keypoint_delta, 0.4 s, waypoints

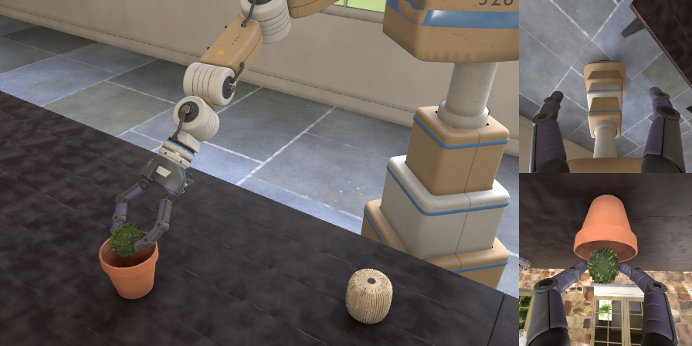R -220 551 640, -47 67 -58, 78 0 -63, 47, tips 0 -35 146, 0 28 147. L 591 341 809, 0 100 0, -98 0 -19, 126, tips 0 75 146, 0 -74 147. Camera 667, 0 55 84, 100 -1 0

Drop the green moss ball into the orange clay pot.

R513437518441499547559500451t500463500i500542500 L500500500500500500500500500
